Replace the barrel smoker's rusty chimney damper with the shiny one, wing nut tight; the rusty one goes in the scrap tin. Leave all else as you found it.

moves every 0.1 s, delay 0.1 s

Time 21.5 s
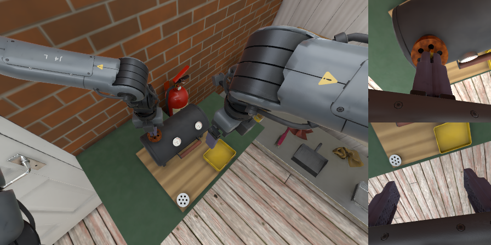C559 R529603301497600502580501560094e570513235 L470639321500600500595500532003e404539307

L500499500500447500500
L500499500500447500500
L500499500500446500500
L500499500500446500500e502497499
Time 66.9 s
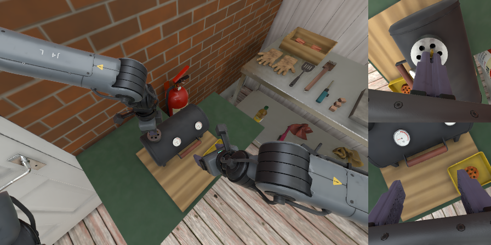C559 R520631298475584549589500546077e605560236 L470638321500600500519500598003e408529304

L500501500501553500500
L500501500500553500500e502497499
L499501500500553501500e498505502
L499501500500553500500
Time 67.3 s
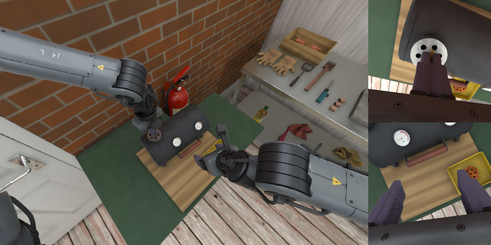C559 R520631298475584548589500546077e605560237 L470638321500600500584500554003e408530304

L500501500500553500500
R500500500 L500501500501554500500e500501501
L500501500501554500500e497505502
L499501500501553500500
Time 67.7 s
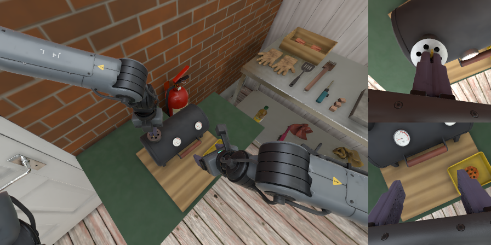C559 R520631298475584549589500546077e605560236 L470639321500600500599500485003e408530304

L499501500501553500500e500500500
L499501500501553500500e498503501
L500501500500553500500
L500501500500553500500e501498499
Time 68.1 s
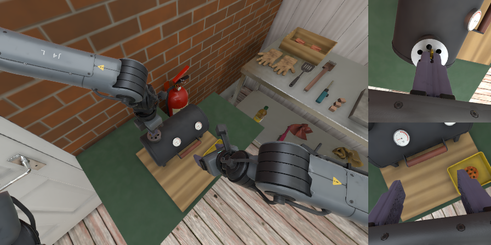C559 R520631298475584549589500546077e605560236 L470638321500600500557500418003e409529304

L499501500501553500500e496505502
L499501500500553500500
L499501500500553500500e502496498
L499500500500553500500e499501500
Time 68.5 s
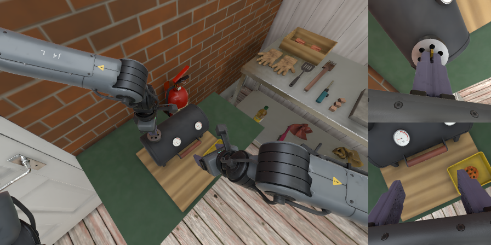C559 R520631298475584549589500546077e605560236 L470639321500600500469500405003e409529304

L499500500500553500500e497504501
L499500500500554500500
L499499500500552500500e503494497
L499499500500544500500
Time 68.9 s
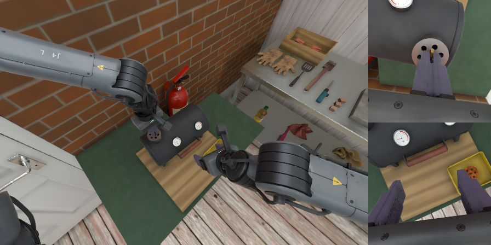C559 R520631298475584549589500546077e605560236 L470638321500600500414500449003e409528303

L499499500500534500540
L499499500500517500540
L499499500500501500540
L499499500500485501540
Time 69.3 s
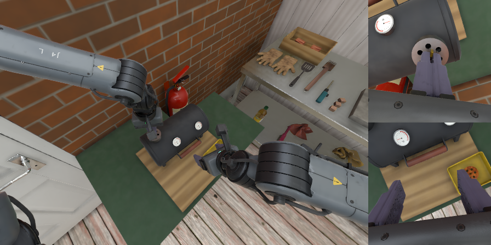C559 R520631298475584549589500546077e605560236 L470638321500600500401500485008e410527303

L500499500500473500537e497505502
L501500500500461500500
L500500500500451500500
L501500500500447500500e494509504
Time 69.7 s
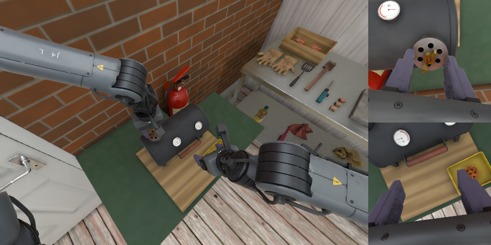C559 R520631298475584549589500546077e605560236 L470638321500600500425500433045e408529304

L500500500500446500500
L500500500500446500500
L500500500500446500500
L500500500500446500500e495509503
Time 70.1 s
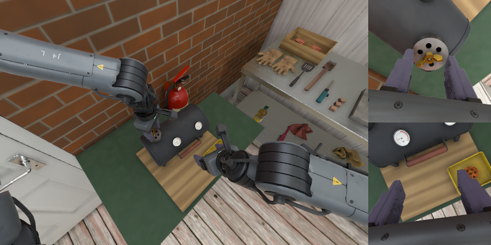C559 R520631298475584549589500546077e605560236 L470638321500600500499500400045e407532305

L500500500500446500500
L500500500500446500500
L500500500500446500500e496508502
L501500500501447500500
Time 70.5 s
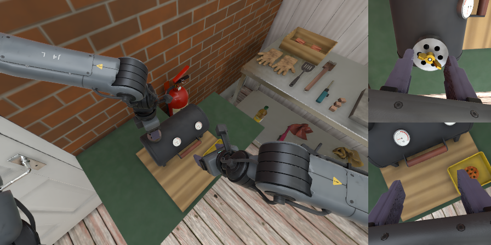C559 R520631298475584549589500546077e605560236 L470638321500600500573500432045e405536306

L500501500501447500500
L500500500500446500500e497507503
L500500500499446500500
L500500500500446500500e501497499
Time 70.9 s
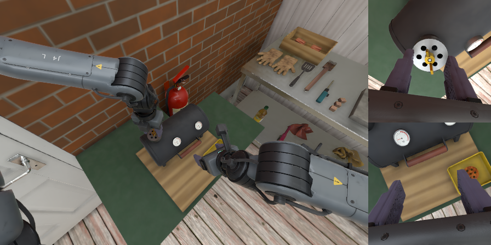C559 R520631298475584549589500546077e605560236 L470638321500600500600500508045e404539307

L500500500500446500500
L500500500500446500500
L500500500500446500500
L500500500500447500500e500499500
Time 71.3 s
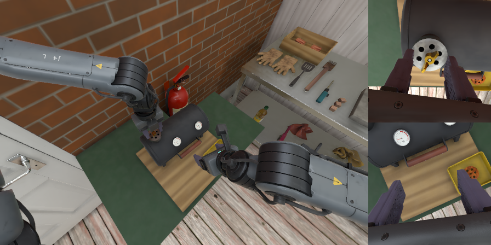C559 R520631298475584549589500546077e605560236 L470638321500600500562500579045e404538307

L500500499500447500500
L500500500500446500500
L500500500500446500500
L500500500500446500500e501496499
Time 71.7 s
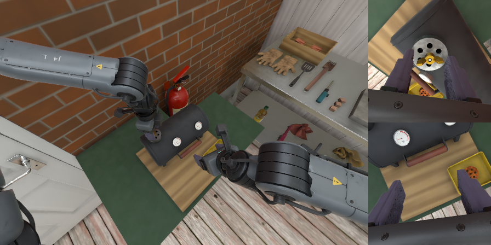C559 R520631298475584549589500546077e605560236 L470638321500600500484500599045e404539307

L500500500500446500500
L500500500500446500500
L500500500500449500460
L500500500500459500460
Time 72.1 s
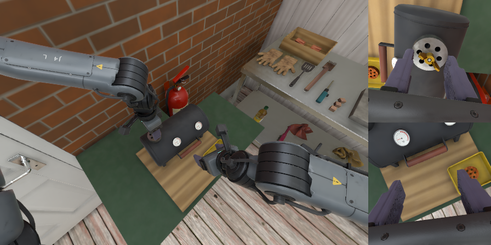C559 R520631298475584549589500546077e605560236 L470638321500600500423500564045e404539307

L500500500500471500460
L500500500500485499500
L500500500500496499463
L500500500500500500500
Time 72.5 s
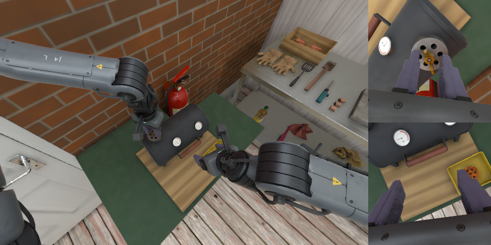C559 R520631298475584549589500546077e605560236 L470638321501600500405501532015e403540307

hold
hold
hold
L500500501500514500500
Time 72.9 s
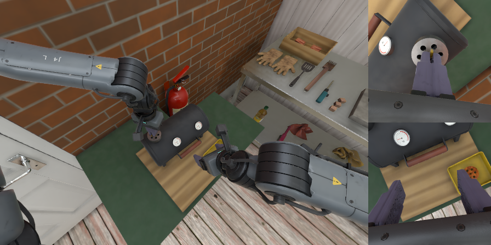C559 R520631298475584548589500546077e605560237 L470638321500600500405500532003e403539307

L500500501500529500500
L500500500500540500500e502497499
L500500500500549500500
L500500500500553500500
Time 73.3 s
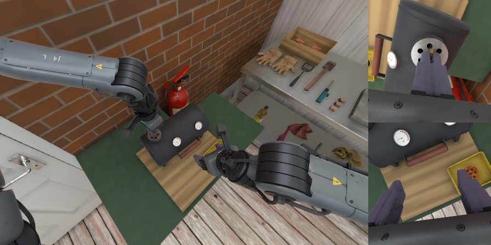C559 R520631298475584549589500546077e605560236 L470638321500600500439500579003e404537307

L500500500501553500500e503494498
L500500500501553500500
L500500500500553500500
L500500500500553500500e503494498
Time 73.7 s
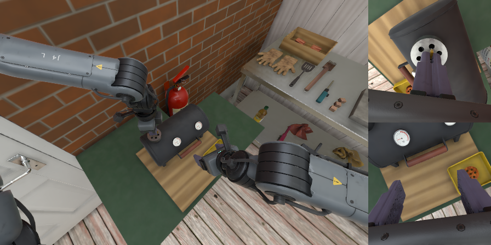C559 R520631298475584549589500546077e605560236 L470638321500600500516500599003e405534305

L500500500500553500500
L500500500500553500500
L500500500500553500500e504494498
L500500499500553500500
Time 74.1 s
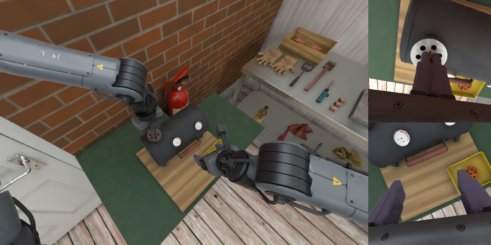C559 R520631298475584549589500546077e605560236 L470638321500600500583500556003e407531305

L500500499500553500500
L500500499500553500500e504493497
L500500499500553500500e498503501
L500500499500553500500
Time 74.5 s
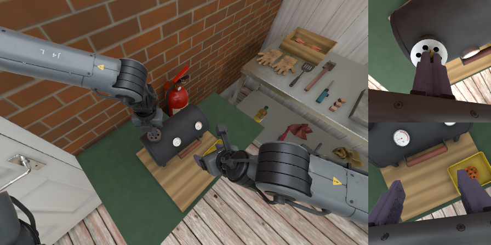C559 R520631298475584549589500546077e605560236 L470638321500600500598500478003e408530304

L499500499500553500500e501497499
L499500499500554500500e501498499
L499500499500554500500e497504501
L499500499500553500500
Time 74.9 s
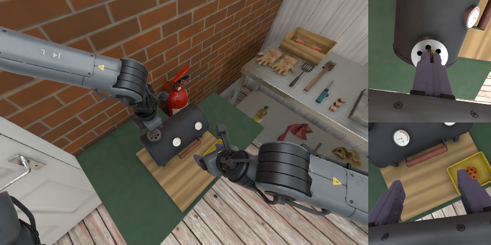C559 R520631298475584549589500546077e605560236 L470638321500600500550500414003e408530304

L499500500500553500500e501498499
L499500500500553500500e497503501
L499500500500553500500e497503501
L499500500500553500500
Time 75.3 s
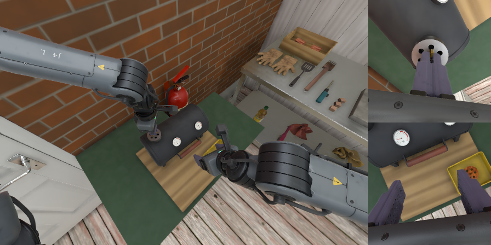C559 R520631298475584549589500546077e605560236 L470638321500600500472500404003e408530304

L499500500500553500500e499500500
L499500500500553500500e496505502
L499500500500552500500
L499500500500544500500
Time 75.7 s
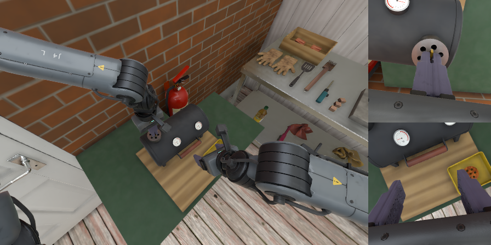C559 R520631298475584549589500546077e605560236 L470639321500600500411500454003e408529304

L499500501500533500540
L499500501500517500540
L499500501500501500540
L499500501500485500540e497505502
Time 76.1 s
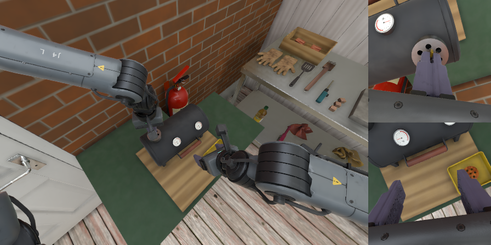C559 R520631298475584549589500546077e605560236 L470639321500600500402500478019e409528303

L500500500500473500535
L501500500500461500500
L501500500500451500500e495508503
L500500500500447500500
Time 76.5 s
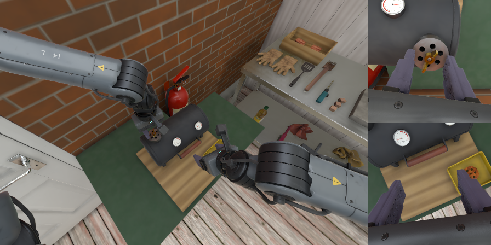C559 R520631298475584549589500546077e605560236 L470639321500600500428500431043e408531304

L500500500500446500500
L500500500500446500500e495508503
L500500500500446500500
L500500500500446500500
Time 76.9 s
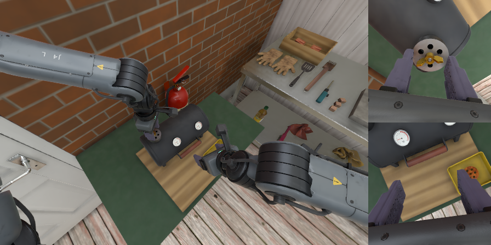C559 R520631298475584549589500546077e605560236 L470638321500600500512500401046e406534306

L500500500500446500500e496507502
L500500500500446500500
L500500500500446500500
L500500500500447500500e496507502
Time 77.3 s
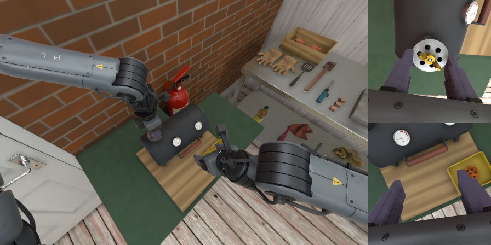C559 R520631298475584548589500546077e605560236 L470638321500600500575500434046e405536306

L500500499500447500500
L500500499500446500500
L500500500500446500500e501498500
L500500500500446500500
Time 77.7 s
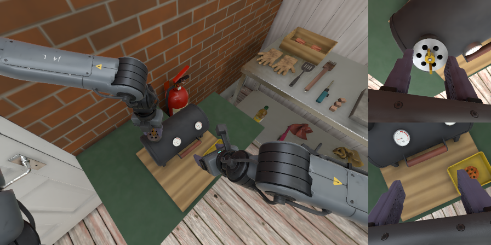C559 R520631298475584549589500546077e605560236 L470639321500600500598500521046e404538307

L500500500500446500500
L500501500500446500500
L500500500500446500500e502497499
L500500500500446500500
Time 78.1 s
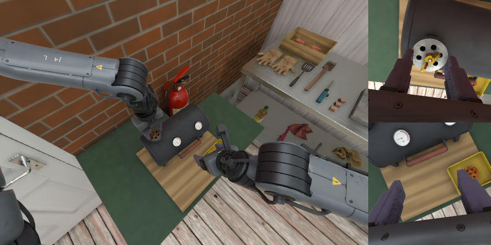C559 R520631298475584548589500546077e605560237 L470639321500600500559500581046e404538307

L500500500500447500500
L500500500500447500500
L500500500500446500500e501498499
L500500500500446500500
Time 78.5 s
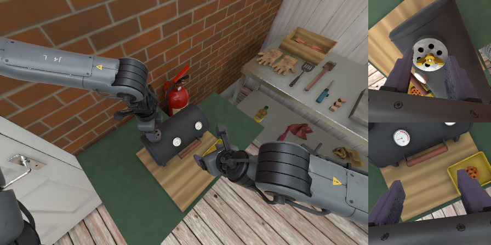C559 R520631298475584549589500546077e605560236 L470639321500600500481500598046e404538307

L500499500500446500500
L500500500500446500500
L500500500500448499460
L500500500500459499460
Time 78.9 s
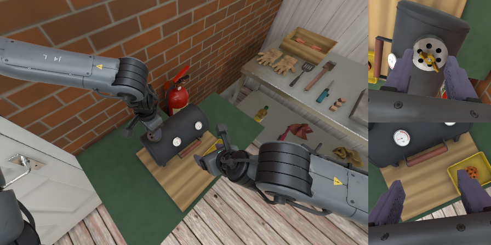C559 R520631298475584549589500546077e605560236 L470638321500600500415500553046e403539307

L500500500500472500460
L500500500500485500500
hold
L500500500500500500468
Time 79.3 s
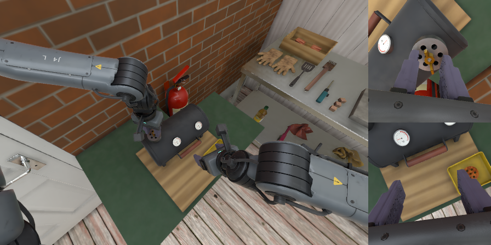C559 R520631298475584549589500546077e605560236 L470638321500600500404500529018e403540307

hold
hold
hold
L500500501500514500500e500502501
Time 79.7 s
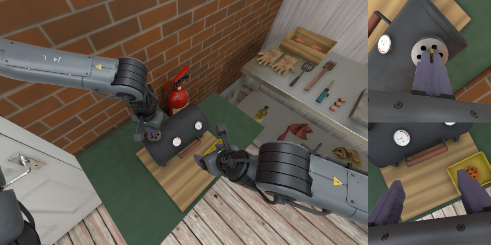C559 R520631298475584548589500546077e605560236 L470638321500600500405500532003e403540307

L500500501500529500500
L500500501500540500500
L500500500500549500500
L500500500500553501500e503495499
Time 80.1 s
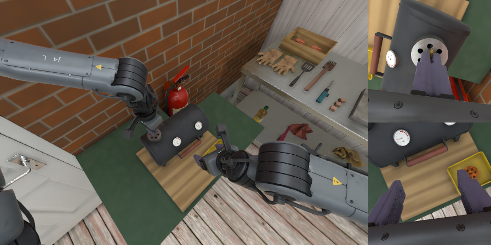C559 R520631298475584549589500546077e605560236 L470639321500600500445500583003e404538307

L500500500500554501500
L500500500500554500500
L500500500500553500500
L500500500500553500500e504493498
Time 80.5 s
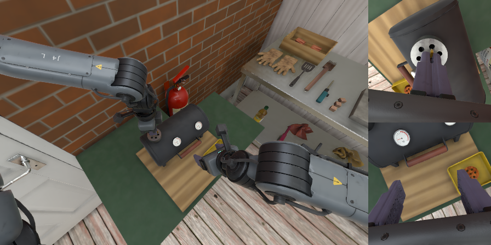C559 R520631298475584549589500546077e605560236 L470638321501600500513500599003e405535306

L500500500500553501500
L500500500500554500500e504494498
L500500500501554500500
L500500499501553500500
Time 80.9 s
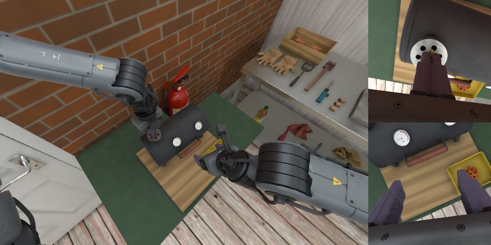C559 R520631298475584548589500546077e605560236 L470639321501600500582500557003e406532305

L500500499500553501500e504494499
L500500499500554501500
L500500499501554500500
L500500499501553500500e500498499
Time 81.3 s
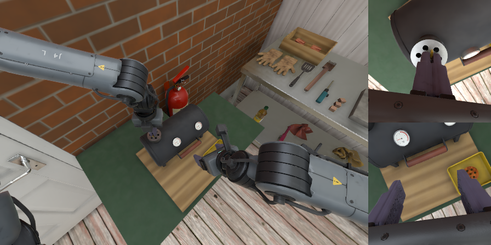C559 R520631298475584549589500546077e605560236 L470639321500600500598500479003e409529304

L499500499500553500500e497503501
L499500499500553500500
L499500499500553500500e500497498
L499500499500554500500e496504501
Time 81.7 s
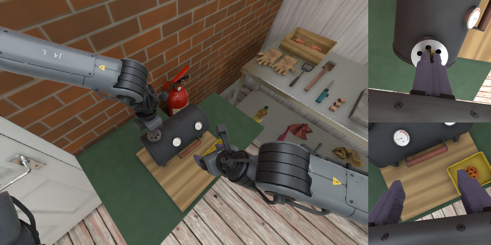C559 R520631298475584548589500546077e605560236 L470639321500600500543500410003e409529304

L499500500500554500500
L499500500500553500500e501497499
L499500500500553500500e496504501
L499500500500554500500
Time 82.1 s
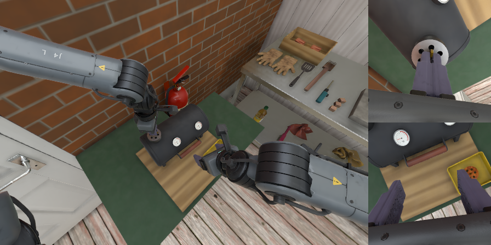C559 R520631298475584549589500546077e605560236 L470639321500600500473500404003e408530304

L499500500500554500500e500497499
L499500500500553500500
L499500500500551500500e502495498
L499500500500544500500e497502500
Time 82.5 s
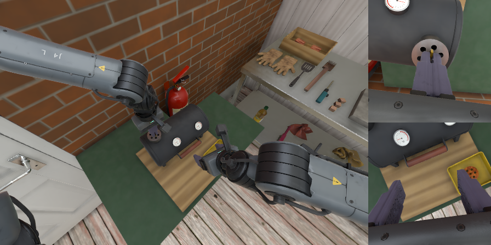C559 R520631298475584549589500546077e605560236 L470639321500600500408500461003e410528303

L499500501500534500540e496505501
L499500501500517500540
L499500501500501500540
L499500501500486500540
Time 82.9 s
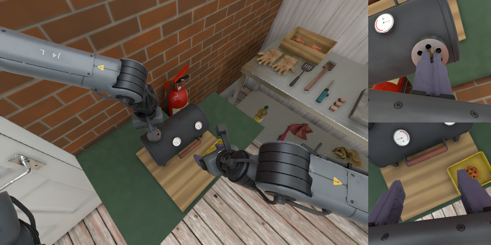C559 R520631298475584548589500546077e605560236 L470639321500600500402500478010e409529304

L499500501500473500540
L501500500500460500529e496507503
L501500499500450500500
L500500500500447500500
